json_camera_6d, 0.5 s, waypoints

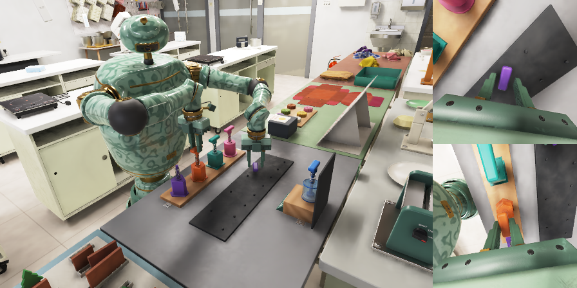R -73 14 1007, 5 88 47, 81 23 -54, 20. L 155 78 1087, 5 89 46, 100 0 -10, 39. Base. Camera 616, -5 -89 -46
{"right": {"position": [-0.073, 0.014, 1.007], "rotation": [0.581, -0.409, 0.704, 0.812, 0.233, -0.535], "gripper": 0.020}, "left": {"position": [0.155, 0.078, 1.087], "rotation": [0.086, -0.460, 0.884, 0.995, -0.002, -0.098], "gripper": 0.039}, "base": [0.000, 0.000, 0.000]}

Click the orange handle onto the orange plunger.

{"right": {"position": [-0.073, 0.034, 1.019], "rotation": [0.583, -0.396, 0.709, 0.811, 0.232, -0.537], "gripper": 0.000}, "left": {"position": [0.155, 0.087, 1.092], "rotation": [0.092, -0.458, 0.884, 0.995, 0.000, -0.104], "gripper": 0.039}, "base": [0.000, 0.000, 0.000]}
